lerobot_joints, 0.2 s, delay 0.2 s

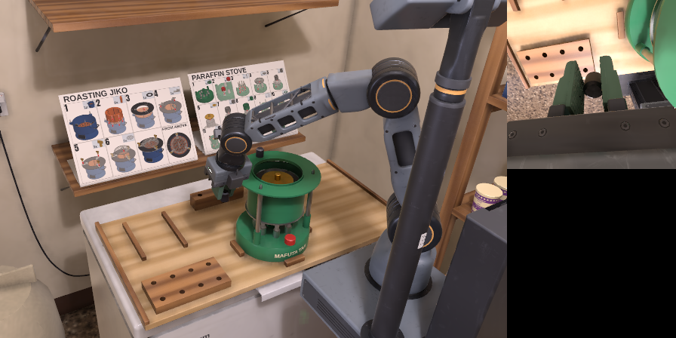R joints -47 12 110 -18 47 59, 394 298 252, 31 0 -95, -2 -100 -1, 21. Torso joints 567. Base. Camera -493 789 925, 72 -47 -52, -52 -85 5
{"j1.pos": -47.2, "j2.pos": 12.2, "j3.pos": 109.8, "j4.pos": -17.9, "j5.pos": 46.9, "j6.pos": 59.2, "grip.pos": 22, "t1.pos": 566.9, "forward.pos": 0.0, "left.pos": 0.0, "turn_left.pos": 0.0}

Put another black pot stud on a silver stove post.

{"j1.pos": -40.5, "j2.pos": -2.0, "j3.pos": 118.1, "j4.pos": -14.9, "j5.pos": 51.3, "j6.pos": 49.6, "grip.pos": 0, "t1.pos": 566.9, "forward.pos": 0.0, "left.pos": 0.0, "turn_left.pos": 0.0}
